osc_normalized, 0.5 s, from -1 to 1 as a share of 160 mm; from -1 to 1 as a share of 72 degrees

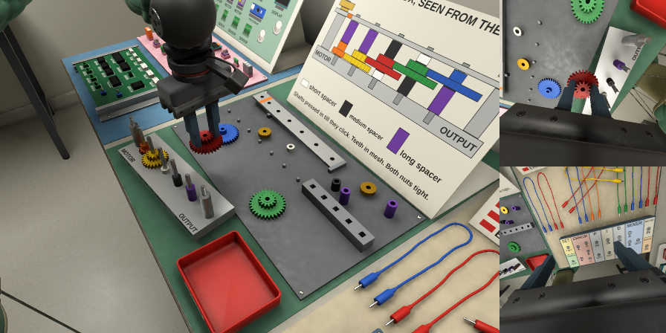R 659 -479 283, 0 0 -100, 0 -100 0, 110. L 585 31 94, 1 0 -100, -99 -17 -1, 28. Camera 421 -437 485, 34 63 -70, 86 -51 -4

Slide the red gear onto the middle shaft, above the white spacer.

[0.000, 0.000, 0.000, 0.000, 0.000, 0.000, -1.00, -0.443, 0.180, 0.098, 0.000, 0.000, 0.000, 1.00]
